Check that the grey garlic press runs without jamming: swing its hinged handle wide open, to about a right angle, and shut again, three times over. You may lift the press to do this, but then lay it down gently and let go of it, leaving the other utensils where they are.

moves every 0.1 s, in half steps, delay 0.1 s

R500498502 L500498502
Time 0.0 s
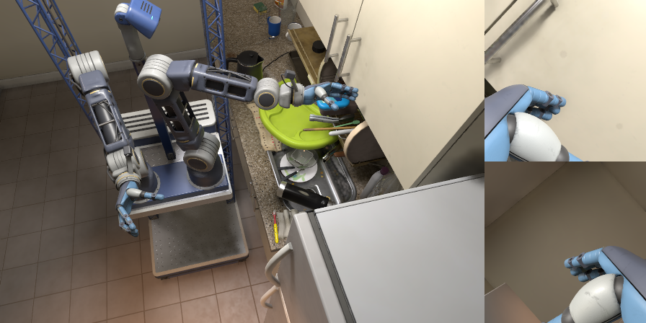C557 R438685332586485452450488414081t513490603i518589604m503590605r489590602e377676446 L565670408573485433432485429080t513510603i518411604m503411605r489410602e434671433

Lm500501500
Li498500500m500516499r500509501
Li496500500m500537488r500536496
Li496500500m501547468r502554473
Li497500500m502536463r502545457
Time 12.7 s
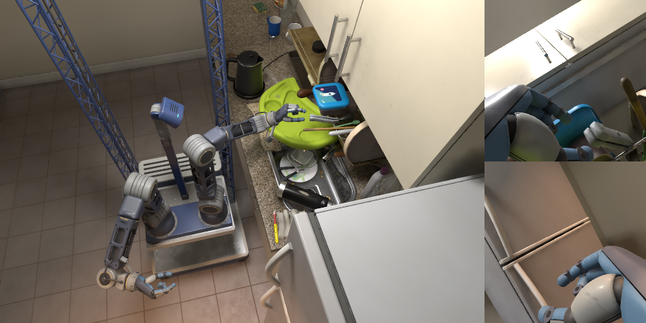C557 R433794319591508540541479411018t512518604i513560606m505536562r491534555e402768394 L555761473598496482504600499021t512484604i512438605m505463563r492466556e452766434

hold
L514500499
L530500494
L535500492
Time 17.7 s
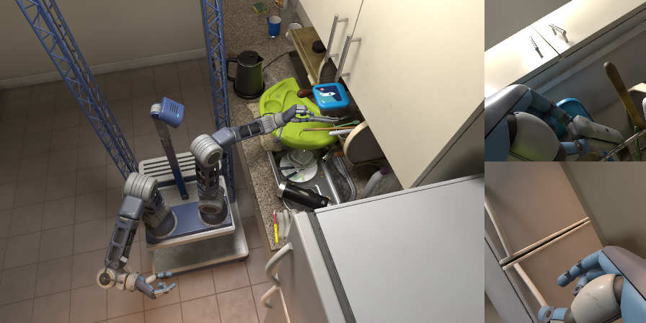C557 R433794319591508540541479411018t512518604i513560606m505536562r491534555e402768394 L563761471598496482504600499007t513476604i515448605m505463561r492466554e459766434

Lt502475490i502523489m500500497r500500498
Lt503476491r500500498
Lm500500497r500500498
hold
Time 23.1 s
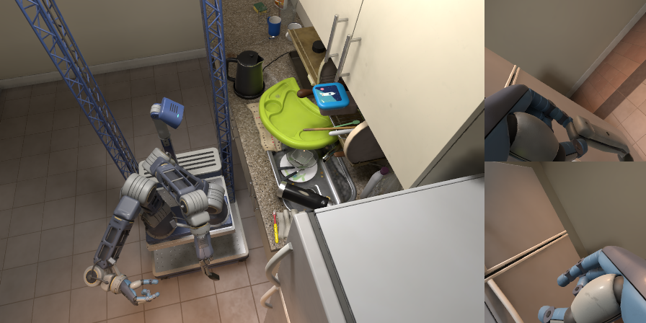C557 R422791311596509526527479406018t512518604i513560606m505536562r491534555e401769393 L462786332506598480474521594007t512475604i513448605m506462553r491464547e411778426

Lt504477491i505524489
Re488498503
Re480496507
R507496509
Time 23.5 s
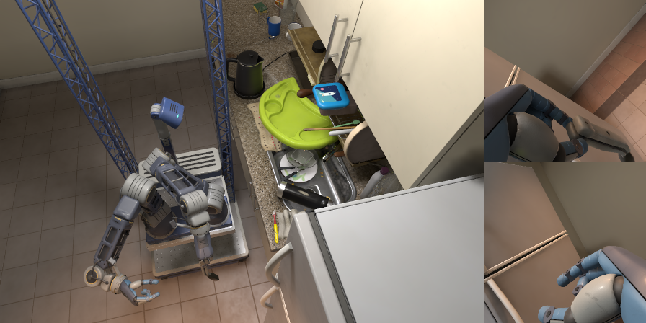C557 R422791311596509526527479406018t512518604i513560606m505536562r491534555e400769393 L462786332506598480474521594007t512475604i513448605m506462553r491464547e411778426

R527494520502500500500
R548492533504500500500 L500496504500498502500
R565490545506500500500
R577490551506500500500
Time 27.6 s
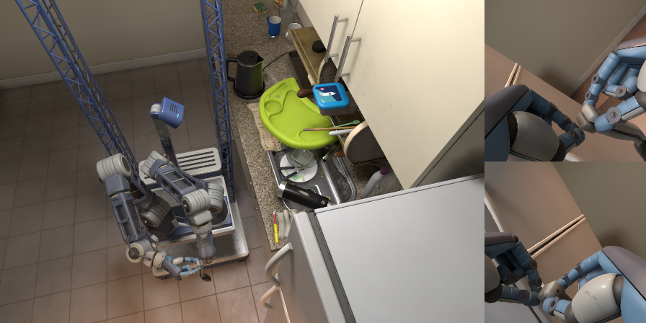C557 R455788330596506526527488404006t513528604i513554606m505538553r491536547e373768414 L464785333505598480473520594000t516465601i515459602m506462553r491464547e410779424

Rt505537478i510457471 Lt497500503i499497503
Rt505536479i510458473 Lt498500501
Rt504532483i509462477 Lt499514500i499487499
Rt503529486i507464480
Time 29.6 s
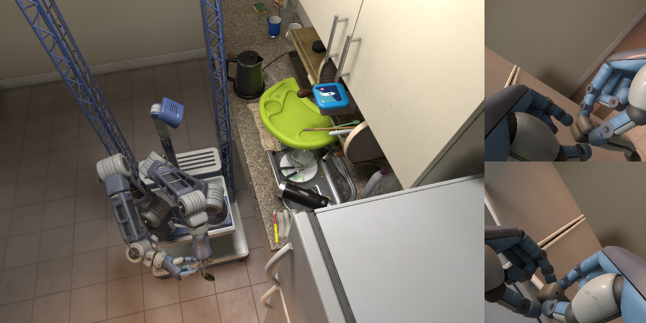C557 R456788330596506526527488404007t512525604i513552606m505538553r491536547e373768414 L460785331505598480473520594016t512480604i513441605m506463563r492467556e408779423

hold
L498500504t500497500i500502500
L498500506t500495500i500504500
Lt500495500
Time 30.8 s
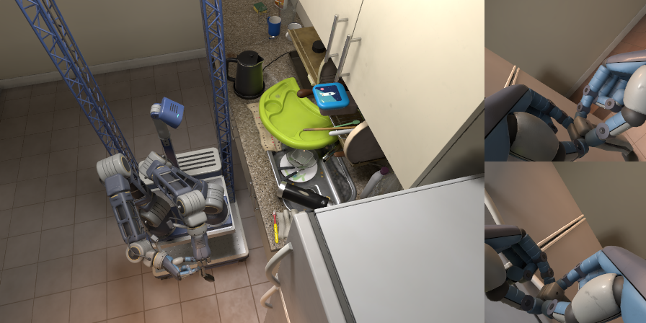C557 R455788330596506526527487404007t512525604i513552606m505538553r491536547e373768414 L459785332505598480473520594007t512475604i513447605m506463561r492467554e408780424

Lt502489497i502509498m500500497r500500498
Lr500500498
Li501510497m500500497r500500498
Lr500500498
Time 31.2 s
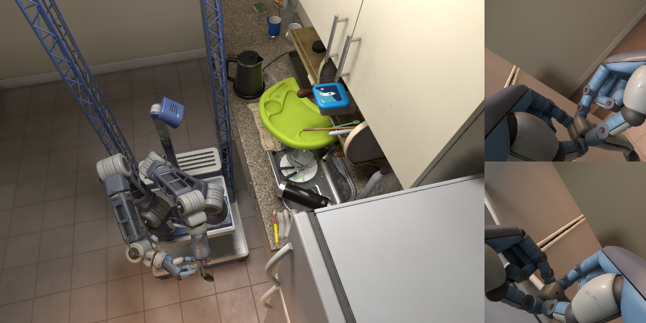C557 R455788330596506526527487404007t512525604i513552606m505538553r491536547e373768414 L459785332505598480473520594007t512475604i513447605m506463558r492467552e408780424

hold
L502498502m500500498r500499498
hold
hold
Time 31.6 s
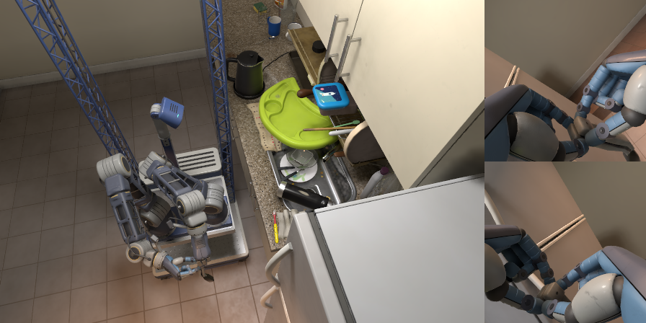C557 R455788330596506526527488404007t512525604i513552606m505538553r491536547e373768414 L459785332505598480473520594007t512475604i513447605m506463555r492466550e408780424

Lm500499498r500499498
hold
hold
hold
hold
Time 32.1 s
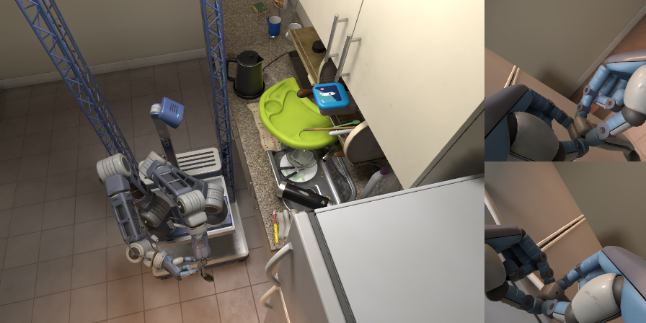C557 R456788330596506526527487404007t512525604i513552606m505538553r491536547e373768414 L460785332505598480473520594008t512475604i513447605m506462553r491465547e408780424

Lt501486496i502512496r500499500
Lt501485495i502513495
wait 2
Rt501513496i502486495
Rt500499500i500499500
Rt500498500i500502500
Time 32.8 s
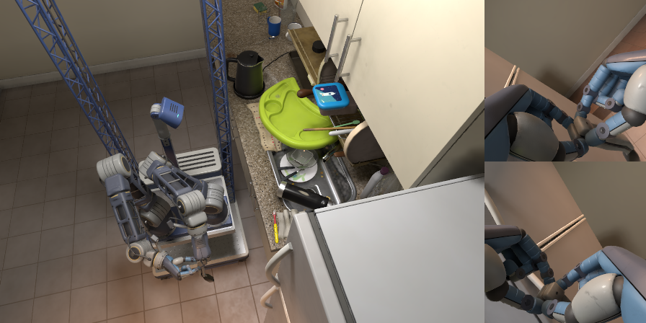C557 R456787330596506526527487404008t512525604i513552606m505538553r491536547e373768414 L460785332505598480473520594007t512475604i513447605m506462553r491464547e408780424

Rt500496500i500504500
Rt500496500i500504500
hold
Rt501499500i500502500m500500502r500499503
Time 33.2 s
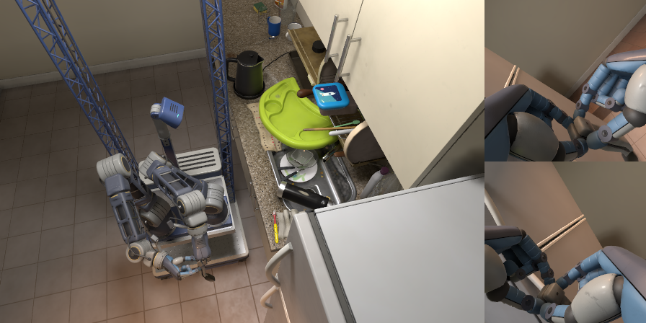C557 R456787330596506526527487404014t512521605i513556606m505538553r491536547e373768414 L460785332505598480473520594007t512475604i513447605m506462553r491464547e408780424

Rt501501500i500500499m500500505r500498505
Rr500498506
Rm500498504r500499505
R498500502500504500500t500501500m500500503
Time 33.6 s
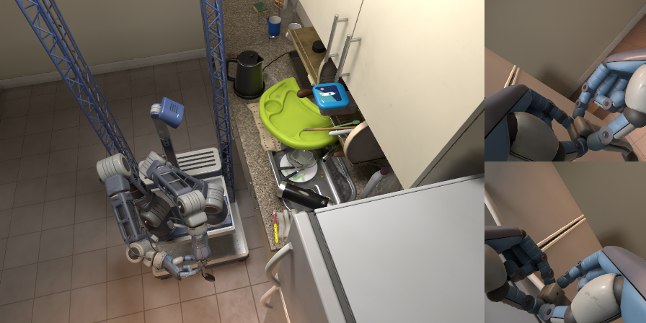C557 R455787330596506526527487404015t513521605i513558605m505537557r491534552e373768414 L460785332505598480473520594007t512474604i513447605m506462553r491464547e408780424

R496504504500508498500m500500502r500500502
R496506504500508498500i500499500m500500502
Rm500500502
R500500502500502500500
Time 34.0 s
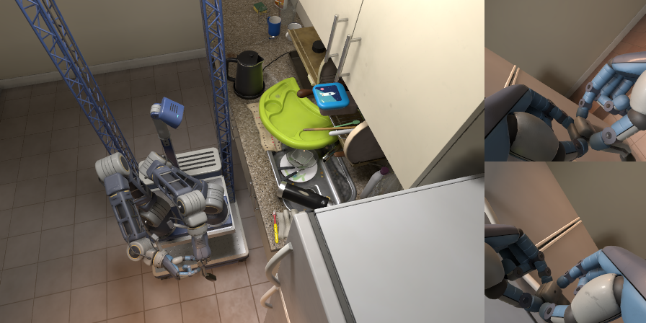C557 R455788330597505522523487403013t513521605i513558605m505537560r491534555e372768415 L460785332505598480473520594007t512474604i513447605m506462553r491464547e408780424

Rm500500502
hold
Rt500505500i500496500
R500496502
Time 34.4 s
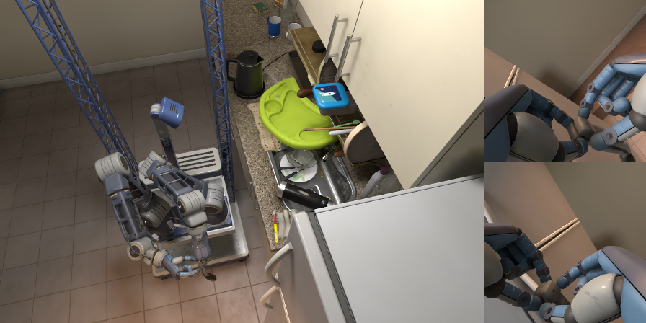C557 R455789330598505521522487403013t513521605i513557605m505536562r491534555e371768415 L460785332505598480473520594007t512474604i513447605m506462553r491464547e408780424

Rt500505500i500495500
Rt500504499i500496499
Rt501513496i502487496m500500498r500500499
Rt502522491i504479491m500500497r500500497
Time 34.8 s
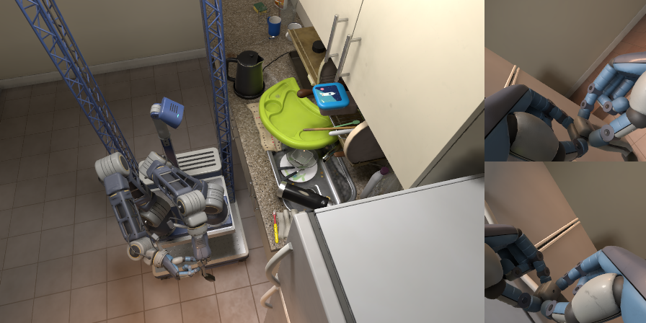C557 R455788330598505521522487403009t513525605i513555606m505536562r491534555e371768415 L460785332505598480473520594007t512474604i513447605m506462553r491464547e408780424

Rt503524490i505476490
Rt502524490m500500497
Rm500500497r500500498
Ri505476490r500500498
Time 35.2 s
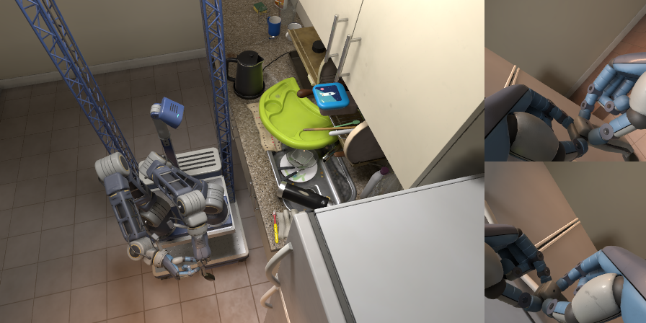C557 R455788330598505521522487403006t513526604i513553605m505536559r491534552e371768415 L460785332505598480473520594007t512474604i513447605m506462553r491464547e408780424

Rt503524490m500500497r500500498
hold
Rm500500498r500501498
hold
Rm500501498r500501498
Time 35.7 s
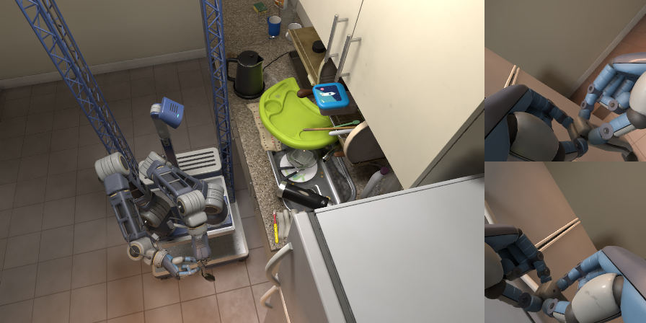C557 R455788330598505521522487403006t513526604i513553605m505537555r491534549e371768415 L460785332505598480473520594007t512474604i513447605m506462553r491464547e408780424

Lt501493498i501507498
Lt500501500i500501500
Rr500501499 Lt500502500i500498500
Lt500502500i500498500
hold
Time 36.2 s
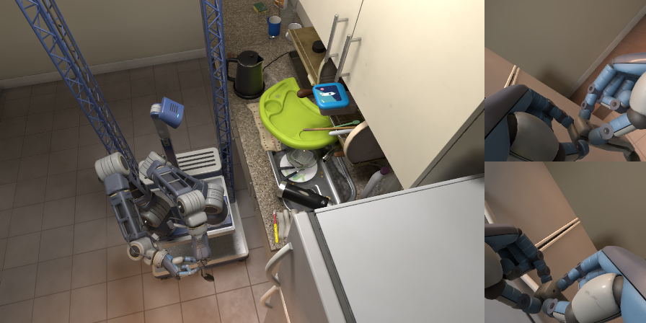C557 R455788330598505521522487403007t513527604i513553605m505538553r491535547e371768415 L460785332505598480473520594010t512477604i513445605m506462553r491464547e408780424

L500498502
Lt500501500m500501502r500501502
Li500499500m500500505r500501504
L498500502t501501500m499500506r500501504
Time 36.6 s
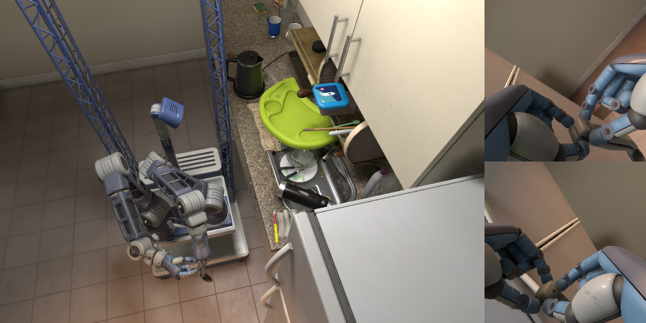C557 R455788330598505521522488403007t513527604i513553605m505538553r491536547e371768415 L460785332505598480473520594011t512477604i513444605m506463554r492465548e408780423

L494502500t501501500m499500505r500501505
Lm500500502r500501504
Lm500500502r500501504
L500498502m500500502
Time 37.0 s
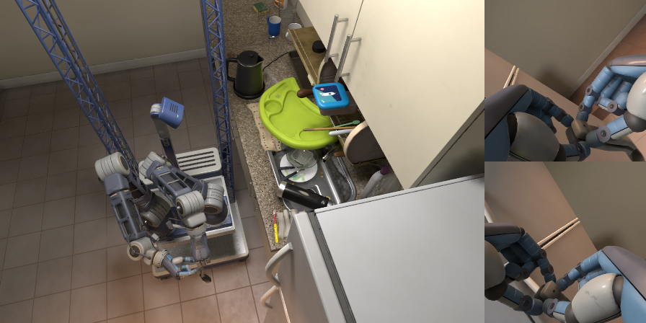C557 R455788330598505521522488403007t513527604i513553605m505538553r491536547e371768415 L459785331505598480473520594013t512478604i513443605m505463559r492466554e408780423

Lr500500501
hold
Lt500496500i500504500m500501502
hold
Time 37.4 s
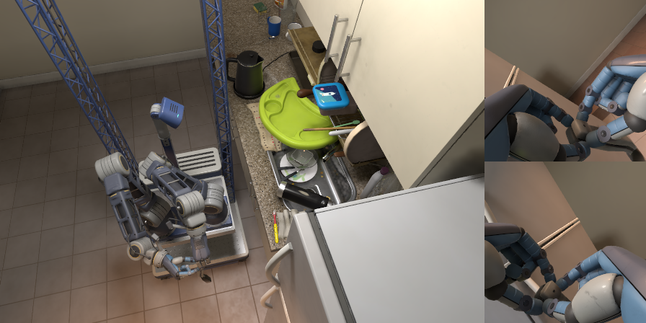C557 R455788330598505521522487403007t513527604i513553605m505538553r491536547e371768415 L459785331505598480473520594013t512478604i513443605m505463561r492466555e408780423

Lt500496500i500504500
L502498502t500501500i500504500
Lt501495499i501505499
Lt502485495i502514495m500500498r500500498
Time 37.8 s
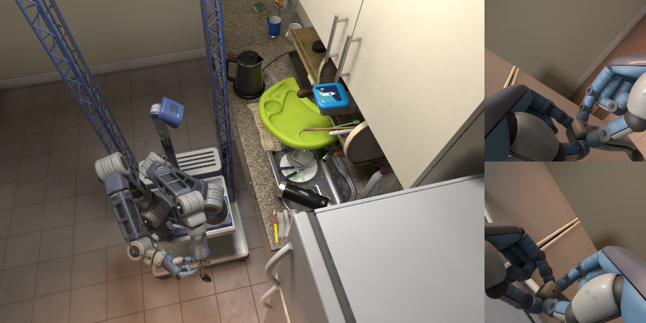C557 R455788330598505521522487403007t513527604i513553605m505538553r491536547e371768415 L459785331505598480473520594009t512477605i513446605m505464562r492466555e408780423

Lt503476491i504521491m500500497
Lt502482494i503515494r500500497
Lt501490497i500508497m500500497
Lt501489497i498510496m500500497r500500498
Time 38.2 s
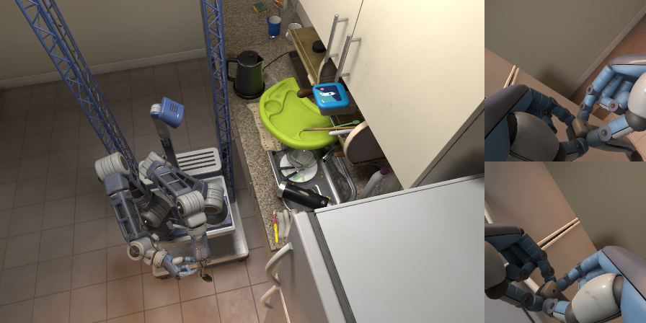C557 R455788330598505521522487403007t513527604i513553605m505538553r491536547e371768415 L459785331505598480473520594006t513475604i516448605m505464559r492466553e408780423

Lt501490497i499509497r500500498
Lm500500497r500500498
Li501509497r500500498
Lm500500497r500500498
hold
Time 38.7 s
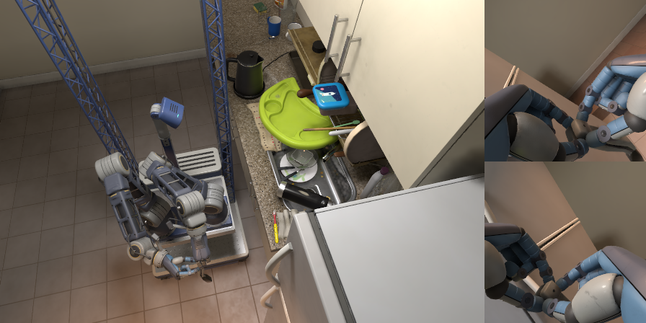C557 R455788330598505521522487403007t513527604i513554605m505538553r491536547e371768415 L459785331505598480473520594007t512475604i513447605m505464555r492466550e408780423

hold
Rt505533483i507466481 Lt502484495i502514495m500499499r500499499
Rt506538478i509462476 Lt503481494i503517494
Rt506539477i509461475 Lt503480493r500499499
Li503517493m500499500r500499499
Ri509461474 Li502518493
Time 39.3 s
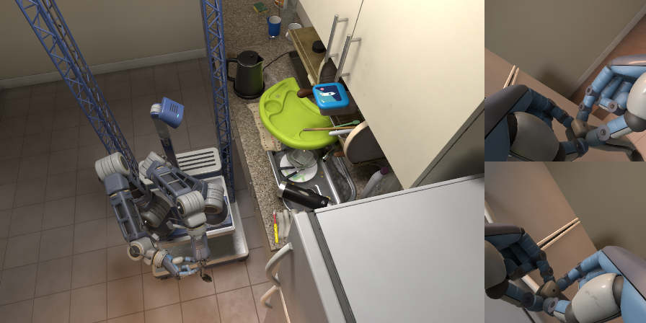C557 R455788330598505521522487403006t513528604i513554605m505538553r491536547e371768415 L459785331505598480473520594006t512475604i514448605m505463553r492465548e408780423

hold
Rt505536477i508464476 Lt504478492i503521491r500499499
Lt505474489i504525488
Rt505535478i508465476 Lt506469485i506529485
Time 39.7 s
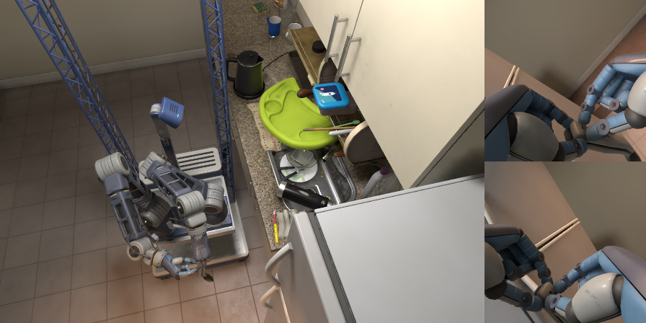C557 R455788330598505521522487403000t513532603i513550605m505537553r491536547e371768415 L459785331505598480473520594006t511474604i513448605m505462553r492464547e408780423

Rt504527485i506472484m500500502r500500502 Lt506468483i506530483
Rt501508497i502489496m500500504r500498505 Lt506465482i506532481
Rt500494501i499503500m500499508r500498507 Lt506467483i506531482
Rt500491501i499505501r500499505 Li506531483
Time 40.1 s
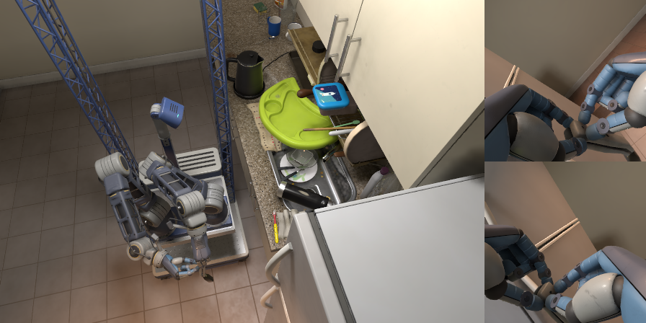C557 R455788330598505521521487403000t513532603i514550605m506537556r491535550e371768415 L459785331505598480473520594005t511473604i513449605m505462553r492464547e408780423

Rt500489501i499507501r500500504 Lt508468484i506530484
Rt500494501i499506501m500500502 Lt507471486i505527486
Ri500504500m500500502 Lt506478491i503521491m500500499
R500500502t500501500i500501500 Lt505486495i502513495
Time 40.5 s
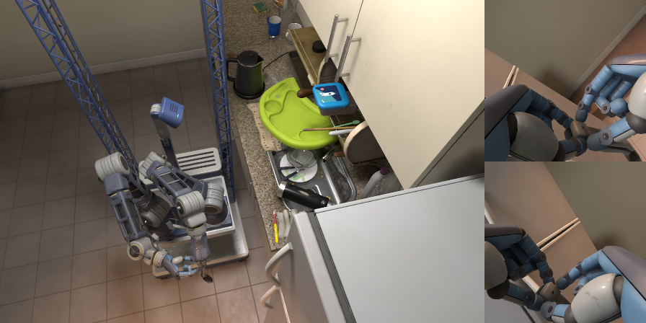C557 R455788330598505521522487403011t513523604i512556605m506536561r491534555e371768415 L459786331505598480473520594005t512473604i513449605m505462553r492464547e408780423

R498506500t500501500i500499500
R498512500i500498500 Li499514495
R504512500 Lt503486496
R510508503
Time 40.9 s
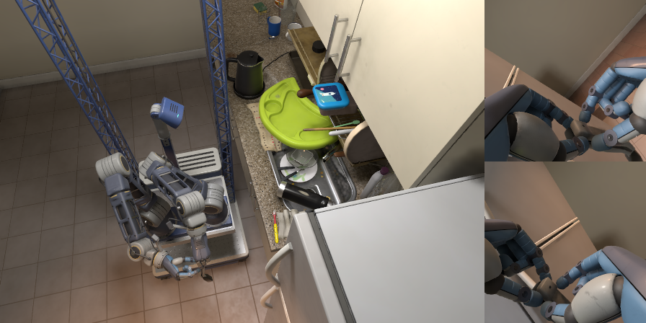C557 R455790330598505521522487403011t513523604i513556605m506536563r491534555e372768415 L459786331505598480473520594006t514474604i513448605m505462552r492464547e408780423

R508504505
hold
R500498502
hold
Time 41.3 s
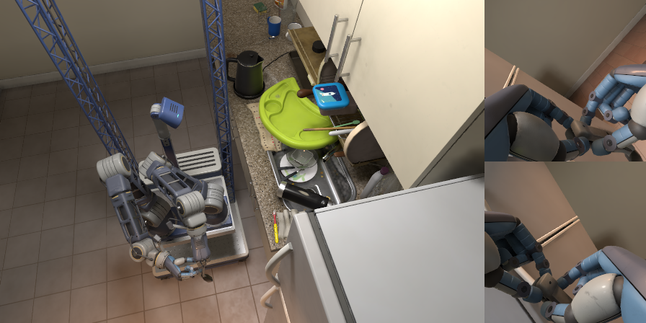C557 R456791330598505521522487403010t513523604i513556605m506536563r491534555e373768414 L459786331505598480473520594006t514474604i513448605m505462552r492464547e408780423

Rt500505500i500495500
R500498500498494502500
R498498500500488502500i500497500 Lt501485495m500500501
R500500500500490502500t500507498i501492498
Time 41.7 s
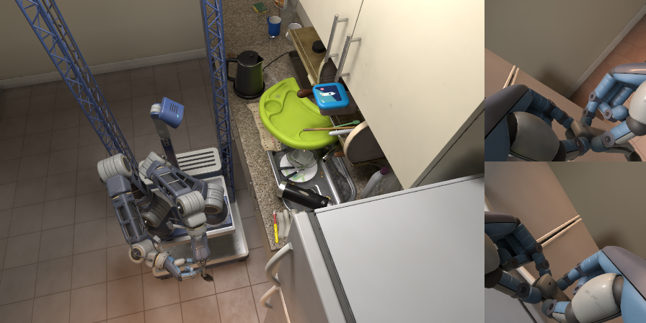C557 R456791330597506524525487404007t513526605i513554606m506536563r491534555e374767414 L459786331505598480473520594006t514474604i513448605m505462552r492464547e408780423

Rt502522491i504476490m500500498r500500498
Rt505536480i508464478m500500497
Rt505539476i508461473r500500497
Ri507460472m500500497
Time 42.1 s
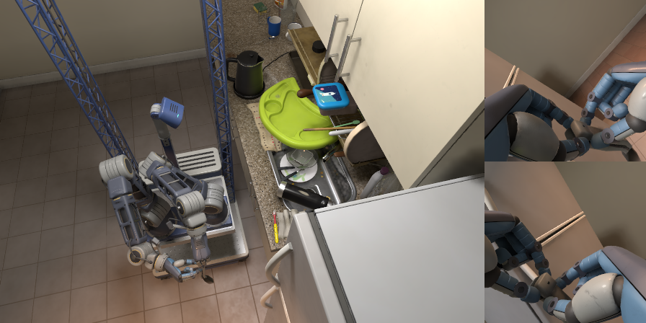C557 R456792330596507527528487405003t513529604i514552605m506536560r491534554e376767412 L459786331505598480473520594006t514474604i513448605m505462553r492464547e408780423

Ri508461473m500500497r500500498
Rt506538476r500500498 Lt500489497i501510497
Rm500500497r500500498 Lt500496499i500504499
Lt500501500i500499500
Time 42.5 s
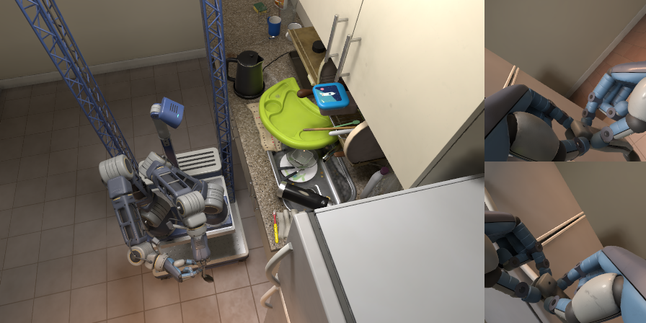C557 R456791330596507527528487405003t513529604i513552605m506536557r491534551e376767412 L459786331505598480473520594007t514474604i513448605m505462553r492464547e408780423

Rm500500497r500501498 Lt500503500i500497500
Lt500504500i500497500
hold
Rt506537477i509460473m500501498r500501498 Li500498500
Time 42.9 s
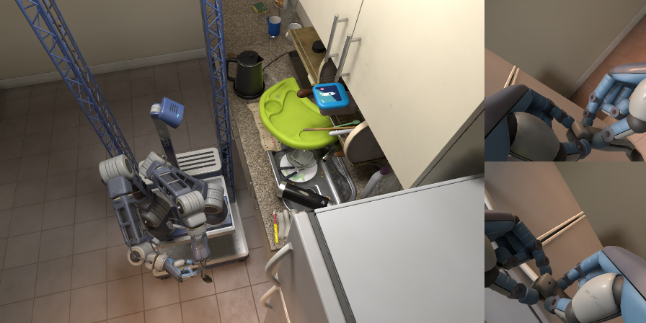C557 R456792330596507527528487405003t513530604i513553605m506537554r491535549e376767412 L459785331505598480473520594012t514478604i513445605m505462553r492464547e408780423

Lm500501504r500501504
Lt499500500m500502506
Li500499500m500501507r500501504
L500500502t499500500m500501503r500501505
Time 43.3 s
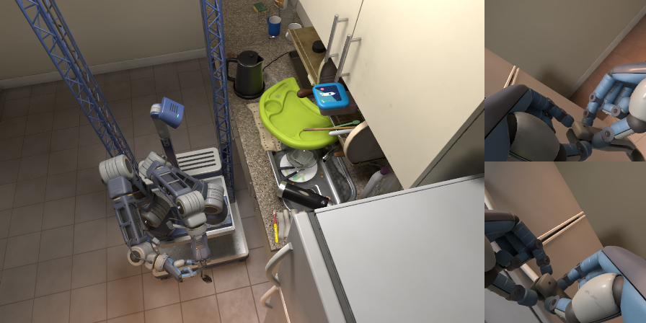C557 R456792330596507527528487405003t513530604i513553605m506538553r491536547e376767412 L459785331505598480473520594013t513479604i513443605m506464557r492465550e408780423

L502504502504498502500m500500502
L504508500508496503500m500500502r500501504e495504480
L504508500508494503500
L502508500506496504500
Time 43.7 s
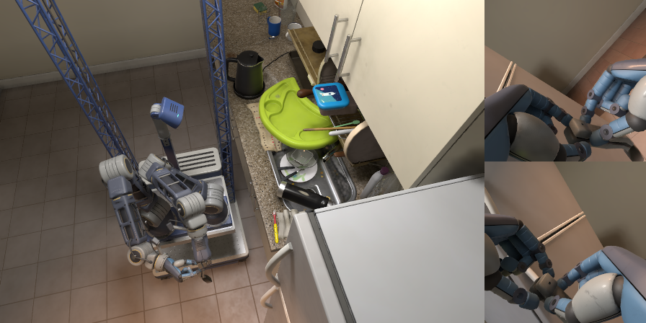C557 R456792330596507527528487405003t513530604i513553605m506538553r491536547e376767412 L460787331504599484471517594013t513479604i513442605m506464561r492466555e408780421

L502504502504498502500m500499501
hold
hold
L502500500t500495500i500505500
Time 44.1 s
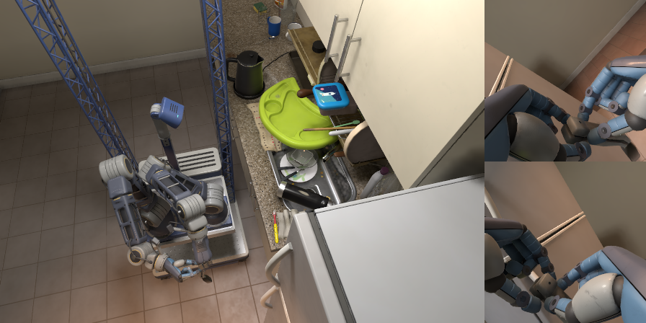C557 R456792330596507527528487405003t513530604i513553605m506538553r491536547e376767412 L460788331503599487469514594013t513479604i513442605m506464562r492466555e408780419

L502500498
Lt500495500i500505500
L500500502t500501500i501506500
Lt500492498i501508498
